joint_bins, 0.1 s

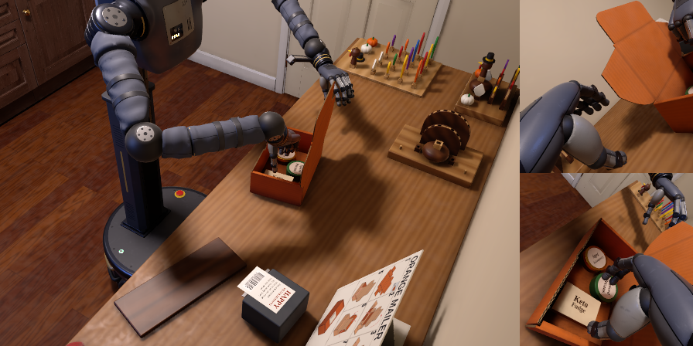R joints 60 35 -71 90 92 -64 -56, 514 -68 101, 9 1 -100, -16 99 0, 65, tips 15 6 124, 24 86 125, 7 87 125, -10 41 59, -22 40 54. L joints 23 67 -50 105 14 8 47, 544 236 133, 51 -41 -75, -58 48 -66, 74, tips 15 -2 124, 21 -91 125, 4 -91 125, -12 -91 122, -28 -93 108. Torso joints 798. Base. Camera 999 -1114 1118, -34 65 -68, 86 51 6

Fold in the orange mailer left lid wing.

128 128 128 128 128 128 128 175 128 128 128 128 128 128 128 128 128 128 128 128 128 128 128 129 128 127 128 128 128 129 196 128 128 128 128 128 128 128 128 128 128 128 128 128 128 128 128 128 128 128
